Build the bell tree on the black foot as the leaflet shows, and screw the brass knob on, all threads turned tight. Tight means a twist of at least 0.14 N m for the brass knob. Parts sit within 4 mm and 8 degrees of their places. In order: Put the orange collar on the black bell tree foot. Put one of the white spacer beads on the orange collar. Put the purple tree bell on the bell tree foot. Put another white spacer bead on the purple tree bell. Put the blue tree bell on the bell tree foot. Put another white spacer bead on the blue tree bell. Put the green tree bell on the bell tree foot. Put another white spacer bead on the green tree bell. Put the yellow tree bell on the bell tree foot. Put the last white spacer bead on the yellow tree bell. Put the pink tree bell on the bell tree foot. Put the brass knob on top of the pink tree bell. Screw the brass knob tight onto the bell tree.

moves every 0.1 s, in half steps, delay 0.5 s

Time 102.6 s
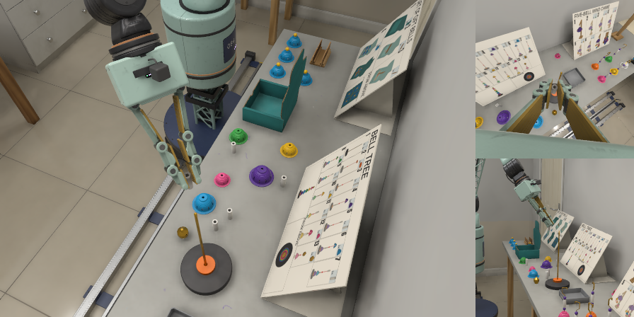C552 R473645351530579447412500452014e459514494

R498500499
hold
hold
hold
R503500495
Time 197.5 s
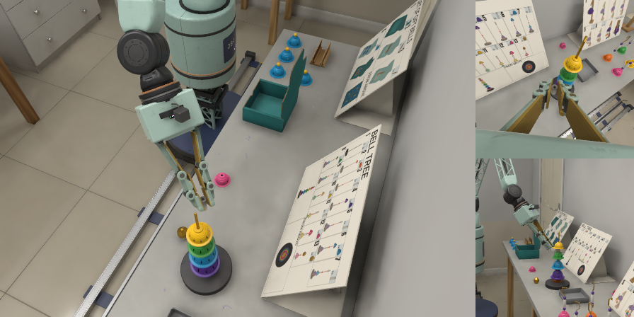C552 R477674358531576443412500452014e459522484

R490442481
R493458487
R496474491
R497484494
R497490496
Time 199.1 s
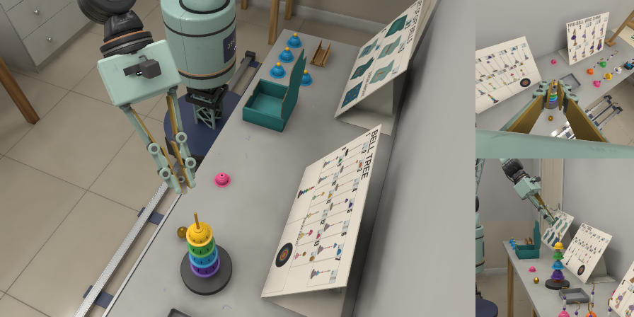C552 R472642348531576443412500453014e458514494

R511502481
R504500489498502499500
R503500495
R501502498
R500506500
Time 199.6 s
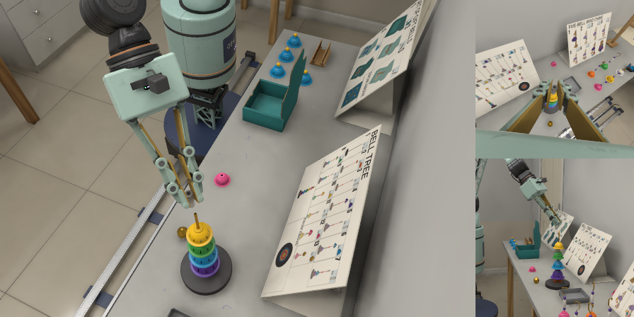C552 R477643340531577443412500452014e460518488

R500508500
R500510500
R500510500
R500512500
hold
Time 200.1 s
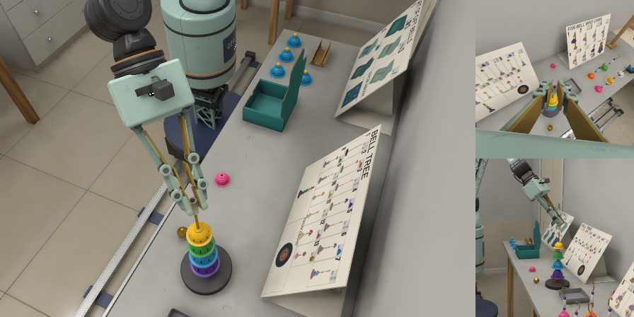C552 R478644337530576443412500453014e461519487

hold
hold
R500512500
R500526500
R500544500
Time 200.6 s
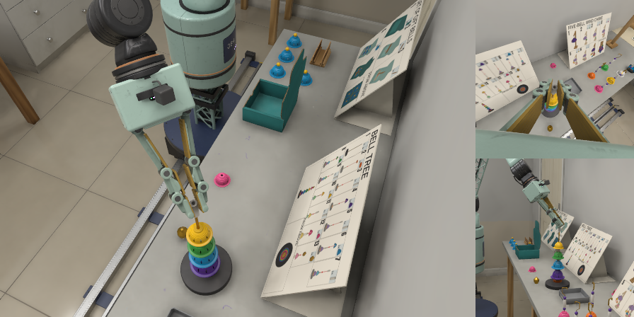C552 R478646337531576443412500453014e460520486

R500554500
R500550500
R500538500
R499522502
R500514500
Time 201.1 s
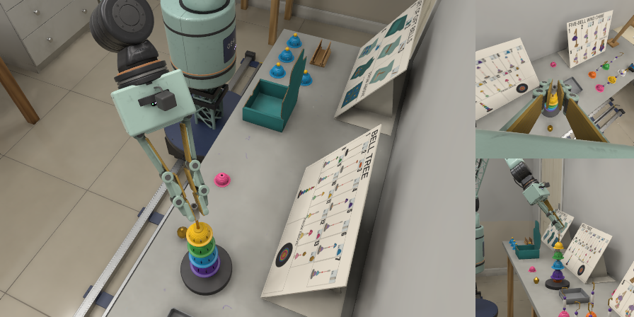C552 R478651337530576443412500453014e460521484

hold
hold
hold
R500500500500500500540
R500500500500500500540
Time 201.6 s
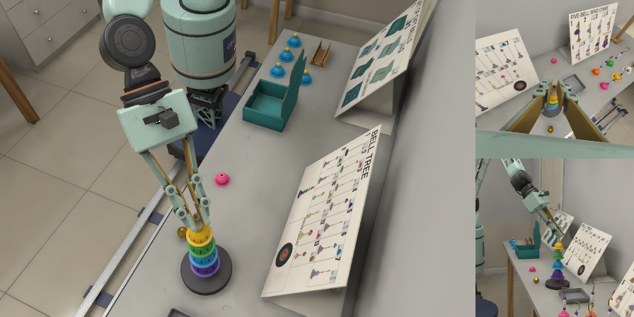C552 R478660337531576443412500453014e460525480

R500500500500500500540
R500500500500500500539
hold
hold
hold
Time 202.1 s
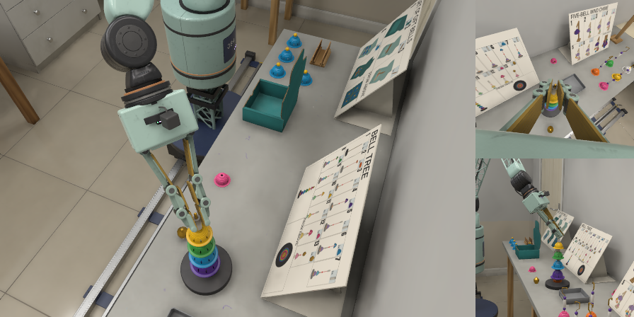C552 R478660337530576443412500453018e460525480

R494496510
R489492524
R478488552
R474494575
R478510593502498501500
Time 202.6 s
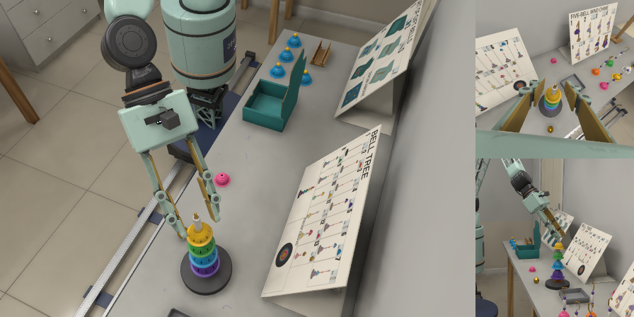C552 R478660337530576443412500453057e460525480

R489532602
R503556598504496500500
R510570593504496500500
R519580586
R522582583504496500500
